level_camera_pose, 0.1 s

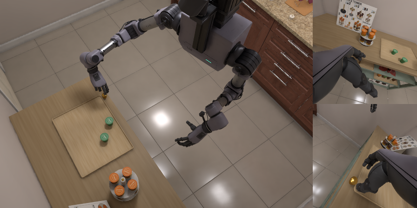R -304 1508 975, 0 100 0, 56 0 -83, 56, tips 15 11 124, 24 82 125, 5 83 125, -11 40 66, -27 37 59. L 171 1406 635, -53 69 49, 47 -23 85, 96, tips 15 12 123, 26 -105 124, 5 -106 125, -16 -106 122, -40 -102 103. Base. Camera 1614, 2 87 50, 100 -2 0
R424877494500600500556500417056t500500500i500500500m500500500r500500500l500500500 L543852409447569549547477585096t500500500i500500500m500500500r500500500l500500500 B500500500

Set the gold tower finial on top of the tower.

R424878494499600500556500417056t500501500
